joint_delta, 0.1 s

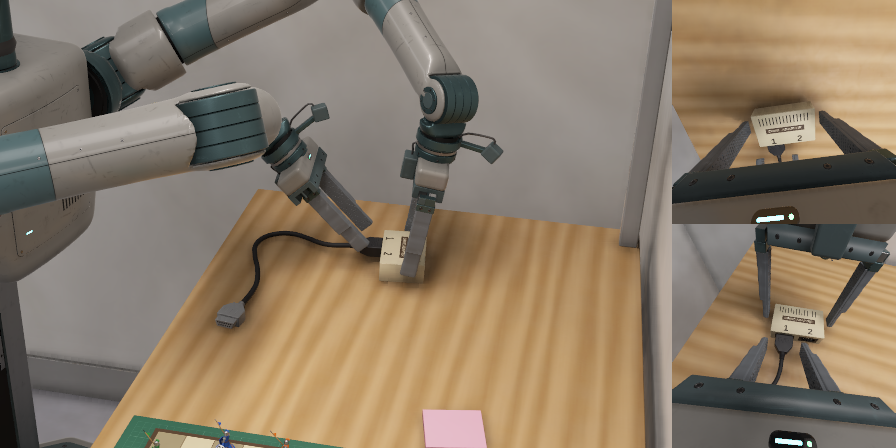R joints 106 -19 -104 101 -120 80 -69, 511 281 45, 64 20 -74, 29 -96 0, 60. L joints -57 144 43 95 125 -69 55, 598 282 37, -17 -5 -98, 29 -96 0, 128. Torso joints 562. Camera 1083 -1205 912, -34 81 -47, 92 39 1

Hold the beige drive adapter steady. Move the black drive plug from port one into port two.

R483496481480484484495500 L489499494510489519507500
